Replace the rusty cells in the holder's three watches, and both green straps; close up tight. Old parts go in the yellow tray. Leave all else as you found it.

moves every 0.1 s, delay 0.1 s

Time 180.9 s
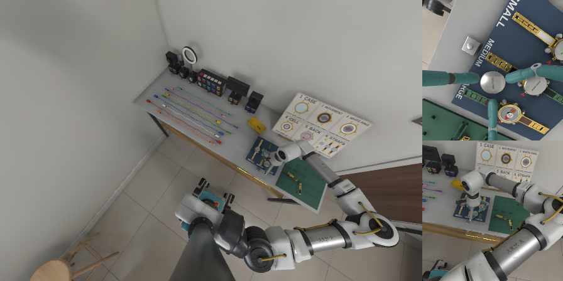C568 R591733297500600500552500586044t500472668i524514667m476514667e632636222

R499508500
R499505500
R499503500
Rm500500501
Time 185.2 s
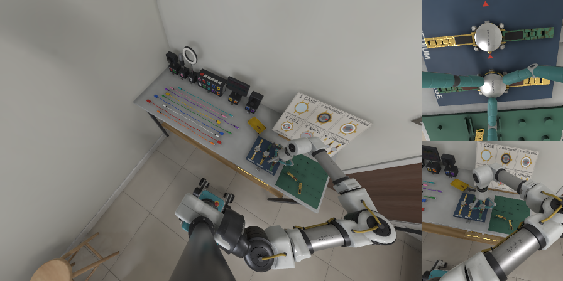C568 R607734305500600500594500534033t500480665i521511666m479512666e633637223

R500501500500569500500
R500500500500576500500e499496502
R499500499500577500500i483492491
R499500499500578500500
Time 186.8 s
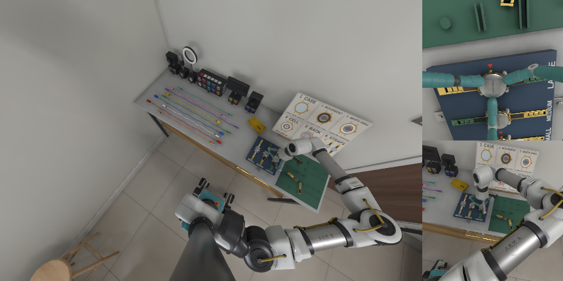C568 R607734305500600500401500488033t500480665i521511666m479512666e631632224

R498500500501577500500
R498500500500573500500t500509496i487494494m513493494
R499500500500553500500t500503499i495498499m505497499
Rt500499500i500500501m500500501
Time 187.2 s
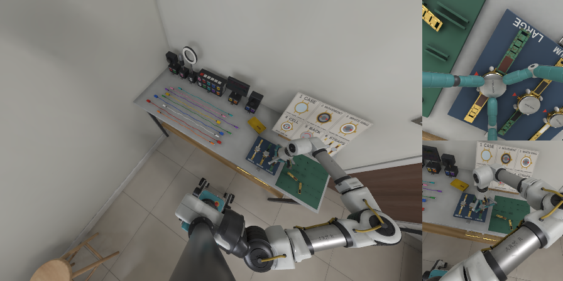C568 R607734305500600500426500568033t500480665i521511666m479512666e632633224

R499500500500511500500t500499500i501501500m499501500
Rt500498500i502502500m498501500
Rt500497500i503502500m497502500
Rt500496501i502501500m499501500
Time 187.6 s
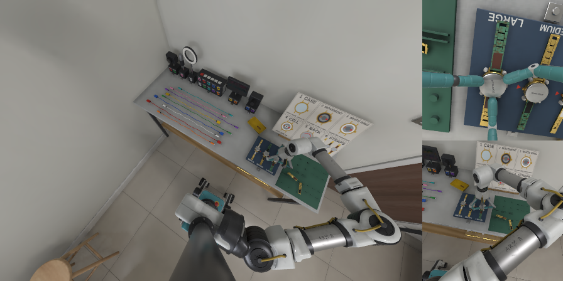C568 R607734305500600500439500579036t500479665i523512666m477513667e632633224

hold
R499499500500496500500t500499500
R498499500500475500500t500498500
R499499500500451500500t500498501i500501500m499500500e501503498
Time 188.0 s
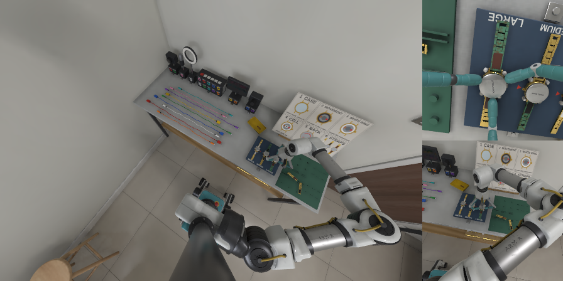C568 R607734305500600500437500577040t500475666i524513666m477514667e632633224

R499499499500433500500t500498502i500501501
R499498499500426500500m499500501
R499498500500424499500t500499501e501503498
R499499500500423499500
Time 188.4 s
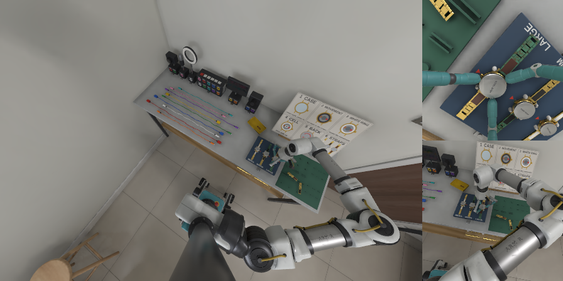C568 R607734305500600500401500515043t500473667i524514667m476514667e632635223

R498499500500423499500
R498499500500423500500
R498499500500423500500e501504498
R499499499500423500500
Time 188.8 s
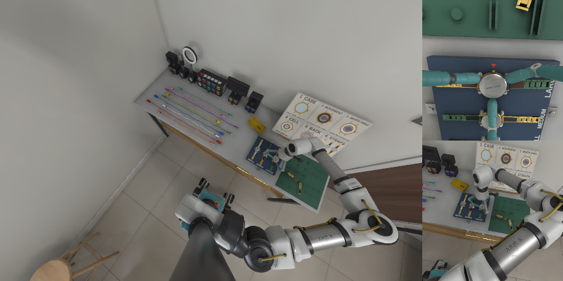C568 R606734305500600500426500433043t500472668i524514667m475514668e632636223

R499498500500423500500
R499498499500423500500e501505498
R499499500500423499500
R499499499500422499500
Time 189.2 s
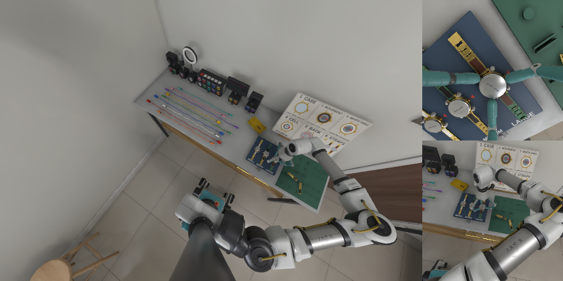C568 R607734305500600500517500401043t500472668i524514667m475514668e632637223

R498499500500422500500e501503498
R498499500500423500500
R499499500500423500500
R499498500500423500500e501505498
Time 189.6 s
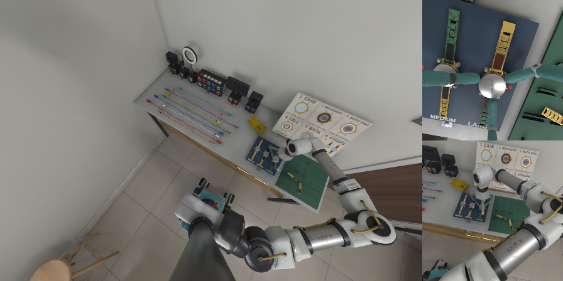C568 R606734305500600500587500451043t500472668i524514667m475514668e632638223

R499498499500423500500
R499498499500427500500t500503500i498499500m503499500e500502500
R498499499500448499500t500505500i496498500m505498500
R499499499500471499500t500505500i496498500m505498500
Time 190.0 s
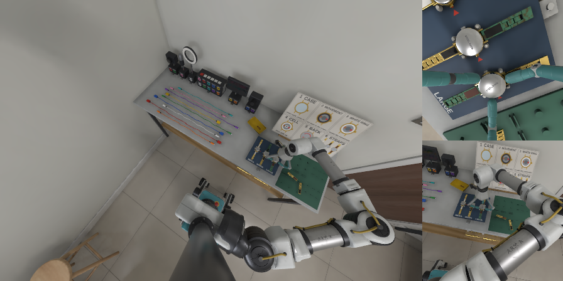C568 R606734305500600500597500524040t500474668i523513667m477513668e633638222

R499499500t500501500i500499500m501500500
Rt500504497i496497498m505497497
hold
Rt500505498i495497498m506497498
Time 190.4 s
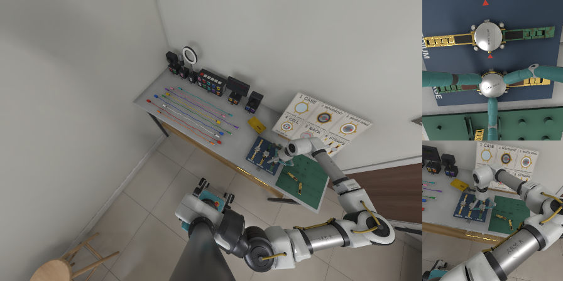C568 R607734305500600500592499539034t500477666i521512667m479512667e633638223

hold
Rt500503500i495498498
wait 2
R499500500500525500500
R499500500500550500500
R499500500500569500500e500499500
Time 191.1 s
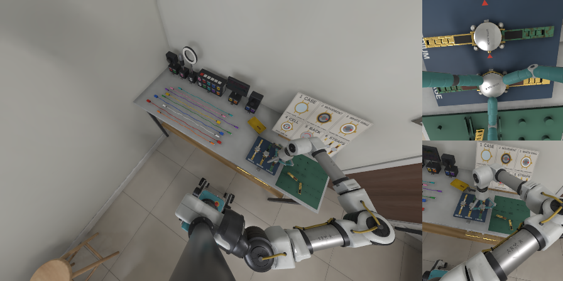C568 R607734305500600500598500518034t500478666i521512667m479512667e633639223

R499500500500576500500
R499500500500577500500m506497498
R499500500500578500500e500497499
R499500500500578500500i494498498
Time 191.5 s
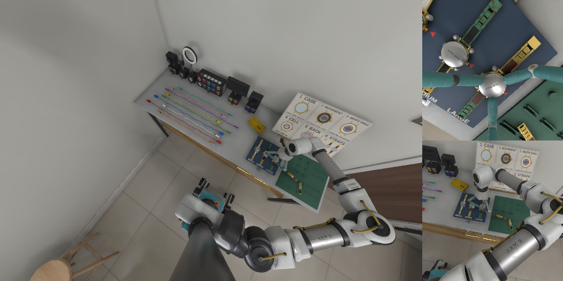C568 R607734305500600500584500446034t500478666i521512667m479512667e633638223

R499500500500578500500t500502500
R499500500500578499500
R499500500500578499500e500499500
R499500500500578499500
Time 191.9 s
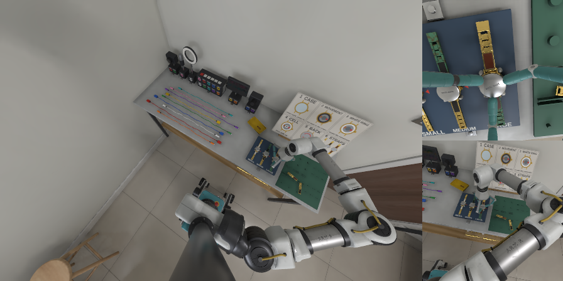C568 R607734305500600500499500400034t500478667i521512667m479512667e632637223

R499500500500578500500i494499497m506497497e499495501
R499500500500578500500
R499500500500577500500
R499500499500577500500
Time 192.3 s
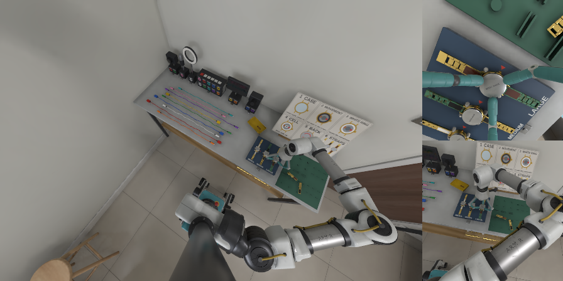C568 R607734305500600500422500438034t500478667i521512667m479512667e632636224

R499500499500577500500e500497499
R499500499500577500500
R499500500500577500500
R499499500500577500500e499497502
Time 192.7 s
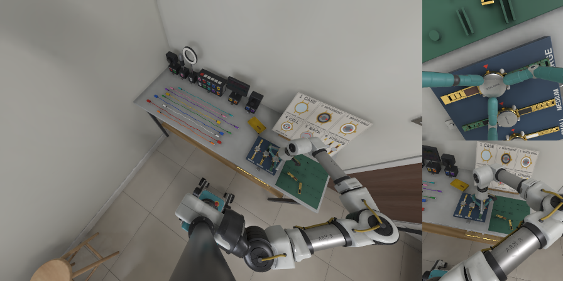C568 R607734305500600500402500521034t500478667i521513667m479512667e632634223

R499499500500574500500t500501500i495499498m505498498
R499499500500553500500i498499500m502499500
R499500500500529500500t500499500i501500500m499500500
Rt500498500i501501500m498501500
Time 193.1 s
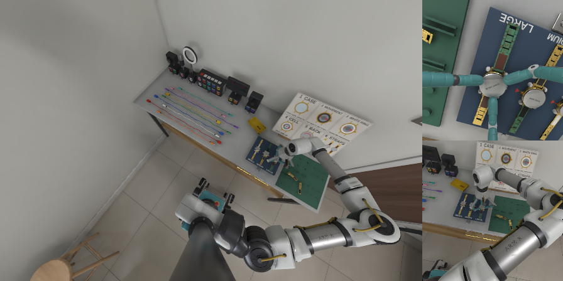C568 R607734305500600500435500576034t500478667i521512667m479512667e632633224

Rt500498500i502502500
Rt500497500i502502500m497502500
Rt500497500i502502500m498501500
Rt500497500i501501500
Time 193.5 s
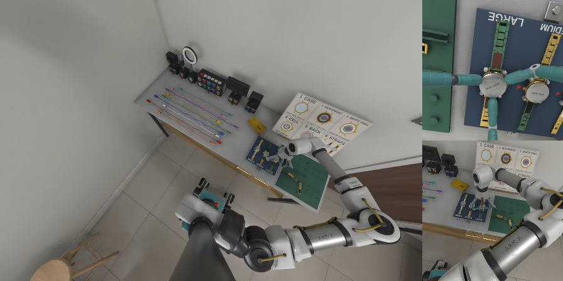C568 R607734305500600500439500579041t500474667i523514667m476514667e632633224

R498498499500496500500
R498498499500475500500i500499500
R498498499500451500500e501503498
R499499500500433500500t500499501
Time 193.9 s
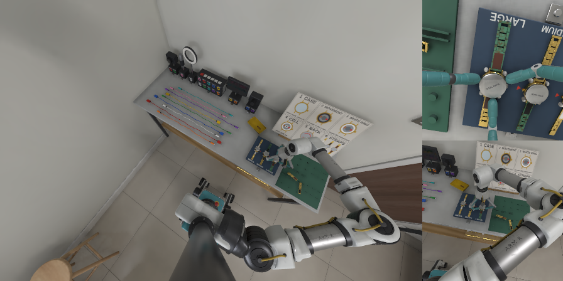C568 R607734305500600500422500563042t500473667i524514667m476514667e632634224

R499499500500426500500
R499499500500424500500e501505499
R499499500500423500500i500500501
R499498500500423500500
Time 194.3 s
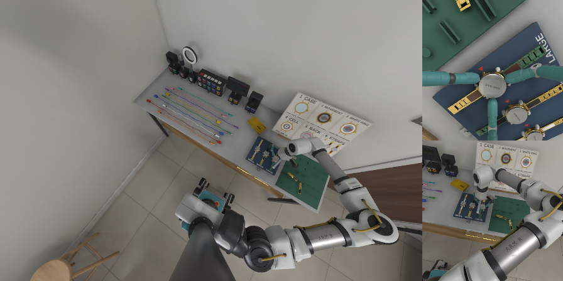C568 R606734305500600500402500482043t500472668i524514667m476514667e632635223

R499498500500423500500e501504498
R499499499500423500500
R498499499500423500500
R498499499500423499500e501504498
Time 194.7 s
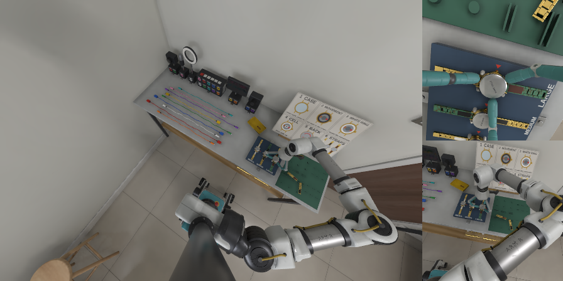C568 R607734305500600500443500418043t500472668i524514668m476514667e632636223

R499498500500423500500
R499499500500423500500
R499499500500423500500e501504498
R499499500500423500500
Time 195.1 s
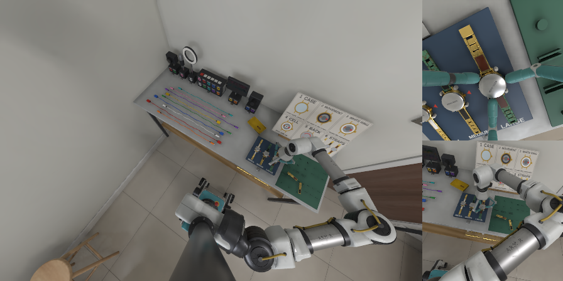C568 R607734305500600499538500408043t500472668i524514668m476514667e632638223

R498498500500423500500
R498498500500423500500e501504498
R499499499500423500500
R499499499500422500500e501503497
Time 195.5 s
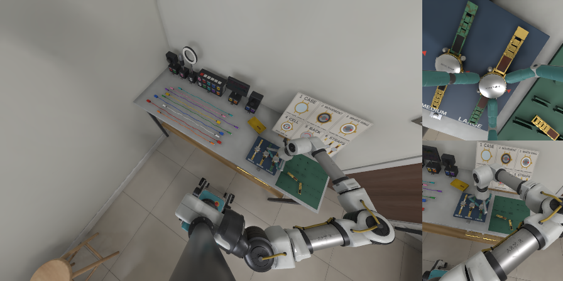C568 R606734305500600500596500471043t500472668i524514668m476514667e632638223

R499499499500426500500t500503500i497498500m502499500
R498498500500447500500t500505500i495497500m504498500
Rt500505500
R499499499500490500500t500501500i499500500m501500500
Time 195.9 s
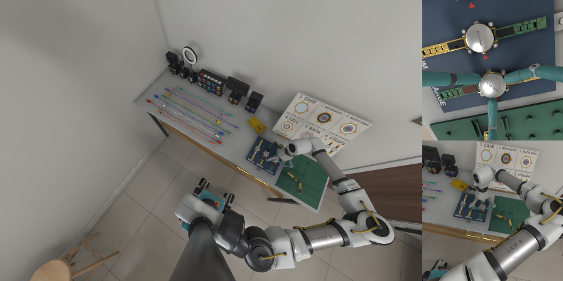C568 R606734305500600500594500535037t500475668i521512668m478513667e633639222

Rt500504497i495497497m505497497
hold
Rt500504498i494496497m505497498
hold
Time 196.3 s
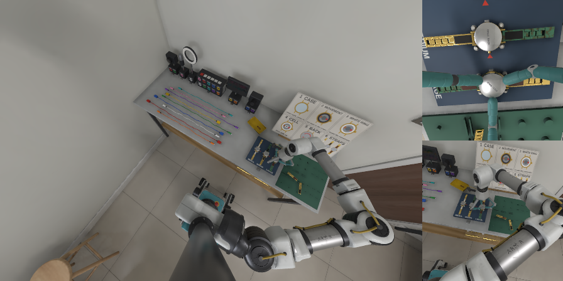C568 R607734305500600500592500539033t500478666i520512667m479512667e633639222

hold
R498499500500523500500e500499500
R498499500500546500500
R498500500500564500500
R498500500500569500500e500497499
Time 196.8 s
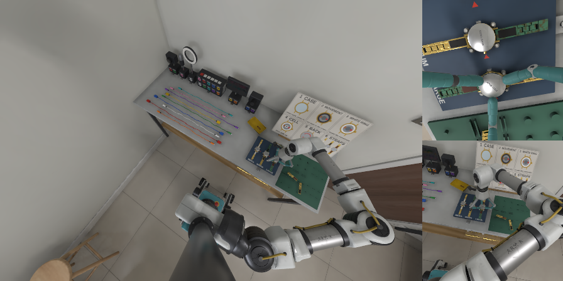C568 R607734305500600500600500501033t500478666i520512667m479512667e633639222

R498499500500571499500
R498499500500571499500
R498499500500571499500
R499499500501571500500t500502500e500497498
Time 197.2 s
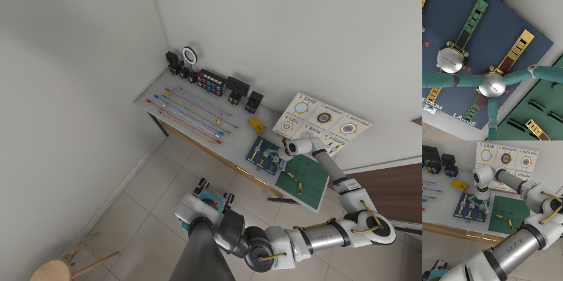C568 R606734305500600500576500435033t500478666i520512667m479512667e632638223

R499500500500571500500
R499499500500571500500
R499500500500571500500
R499500500500571499500e500499500
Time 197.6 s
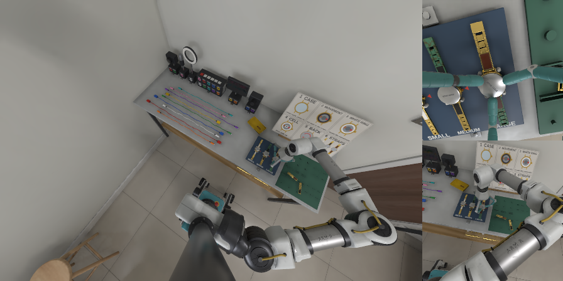C568 R607734305500600500504500400033t500478666i520512667m479512667e632637223

R499501500500573499500
R499503500500575500500i495497498e499496502
R499503500500576500500
R499503500500576500500
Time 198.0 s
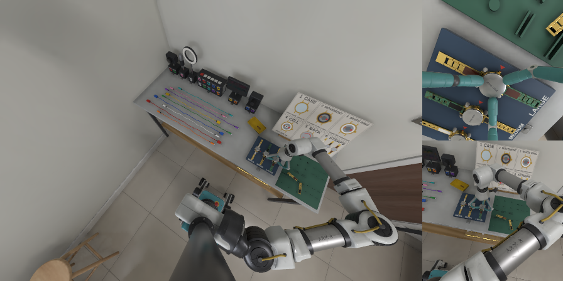C568 R607734305500600501421501439033t500478666i520512667m479512667e632635223

R499503500499576500500
R499503500500576501500e499499503
R499503500500571501500
R500502500500563500500
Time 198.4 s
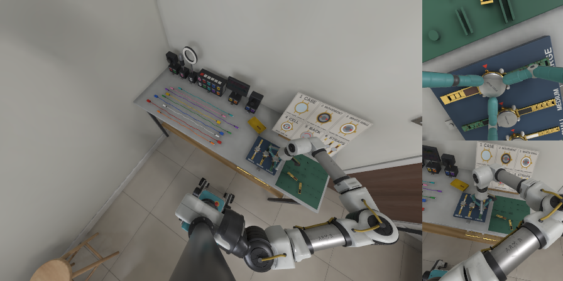C568 R607734305500600500401500510033t500478666i521511667m480512666e632634224

R500503499500551500500
R499502499500538500500
R499503499500523500500t500503500i490500498m503495499
Rt500504499i489501497m503494498
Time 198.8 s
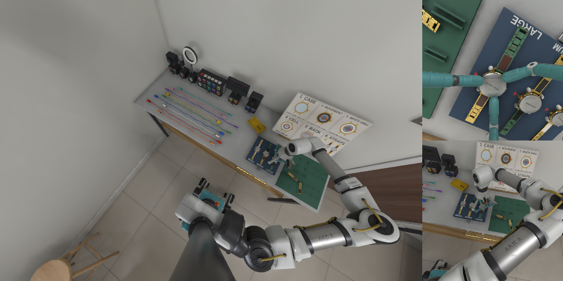C568 R607734305501600500422500562033t500478665i522509667m481514667e632634224

Rm504493497
Rt500505498i489500497m505492497
R499503499500501500500
Rt500507497i487500496m506490496
hold
Rt500508497i485499496m507489496
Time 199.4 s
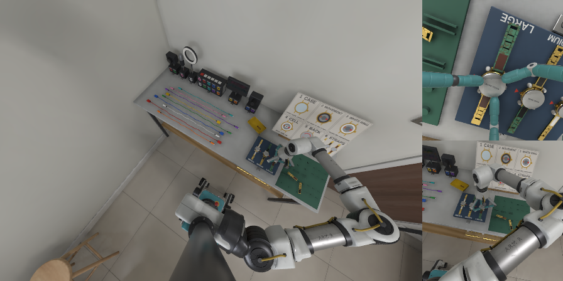C568 R607734305500600500425500567033t500478665i522509666m481514666e632634224

R499502499500497500500t500504499i492499498m504494498
R499501499500490500500t500499500i500499500m501500500
R499500499500488500500i501500500m499501500
R500499499t500498500i502501500
R500498499500495500500t500497500i503501500m498502500
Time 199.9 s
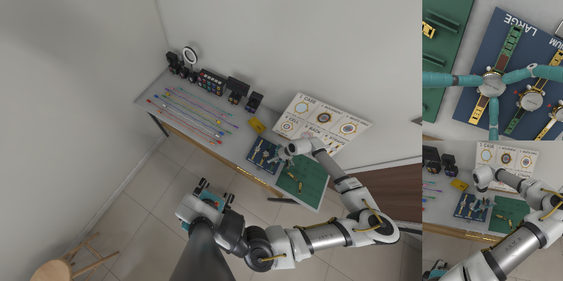C568 R607734305500600500420500560034t500478665i522510666m480514666e632634224

Rt500496500i503502500m497502500
Rt500497500i503502500m497501500
Rt500497502i502502501m497500501
Ri501502501
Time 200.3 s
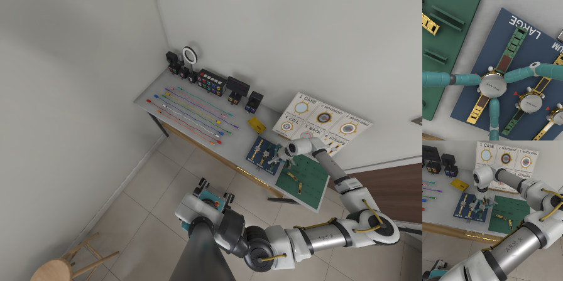C568 R607734305500600500418500557044t500472666i526513667m476516667e632634223

Rt500498502i500502501m498499501
hold
Ri500501500
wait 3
R498494499
R498489499
R498481499e499491497
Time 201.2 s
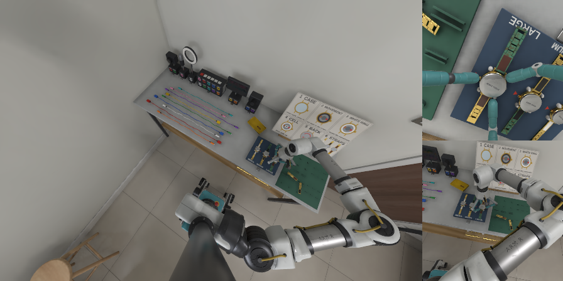C568 R606733305500600500418500557045t500471668i526514667m475515668e632634223

R498477499e499489495
R497474498e499490495
R495474496
R495479494
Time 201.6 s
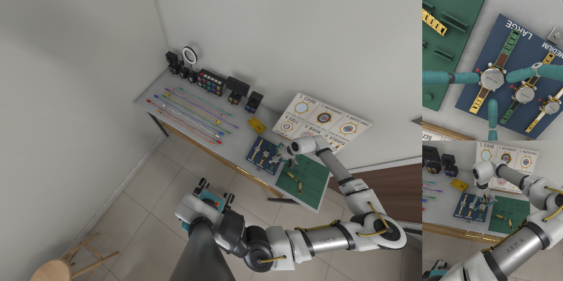C568 R606724304500600501418500557045t500471668i526514667m475515668e631630221

R494486493
R495492495
hold
hold
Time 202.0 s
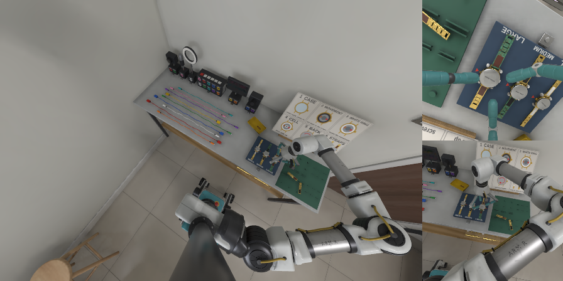C568 R605721302500600500418500557045t500471668i526514667m475515668e631629219

hold
Rt500499501i500501501
Rt500491510i506504510m493504510
Rt500470525i524514525m475514525
Rt500449528i544525529m456525529
Rt500452519i547527519m453527519
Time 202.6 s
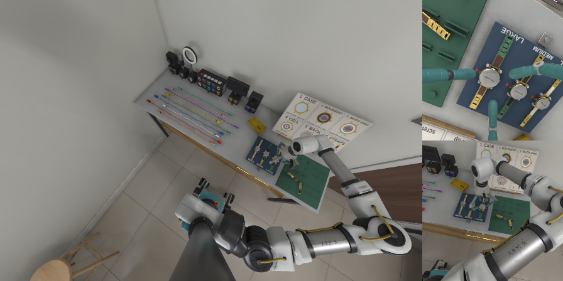C568 R605722302500600500418500557089t500448688i543525688m457525688e631629220

hold
Rt500485500i512507500m488507500
hold
hold
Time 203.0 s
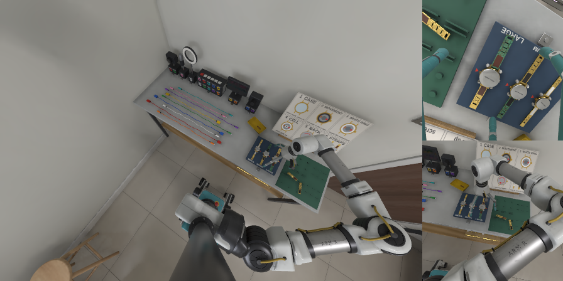C568 R605722302500600500418500557175t500406700i583548700m417548700e631629220

R497499498t500504500i498499500m502498500
R496499497t500510500i493496500m507496500
R496499496t500513500i490494500m510494500
R496499496500499500500t500512500i490494500m510494500
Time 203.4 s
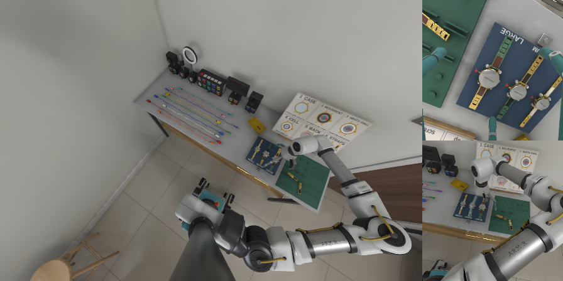C568 R604722302500600500418500557161t500414699i575544700m424544700e632629219

R496499496t500512500i490494500m510494500
R496499496t500512500i490494500m510494500
R496499496t500512500i490494500m510494500
R496499496t500512500i490494500m510494500
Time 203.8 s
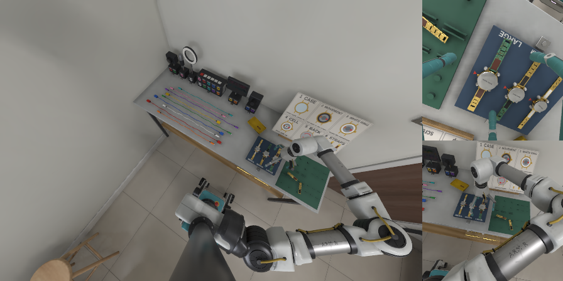C568 R603722301500600500417500556133t500428699i564537700m436537700e632629218

R496499496500499500500t500512500i490494500m510494500
R496499496t500512500i490494500m510494500
R495499496t500512500i490494500m510494500
R495499496t500512500i490494500m510494500
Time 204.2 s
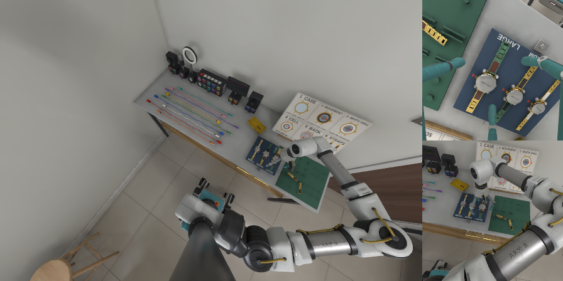C568 R602722299500600500417500556103t500444699i551529700m449529700e632629217

R495499496t500512500i490494500m510494500
R496499496500499500500t500512500i490494500m511494500
R496500496t500512500i490494500m511494500
R496500496t500512500i489494500m511494500
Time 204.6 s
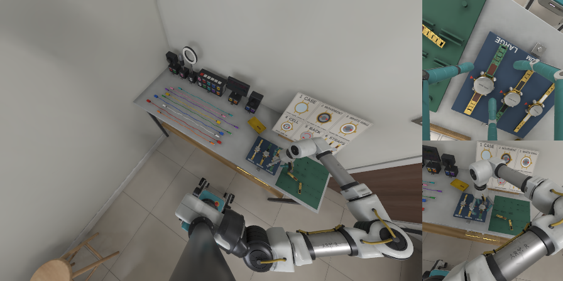C568 R601722298500600500417500555072t500460699i538522700m462522700e632629217

R496500495t500512500i489494500m511494500
R496499495t500512500i489494500m511494500
R496499496500499500500t500510500i489494500m511494500
R495499496t500505500i490495500m505497500
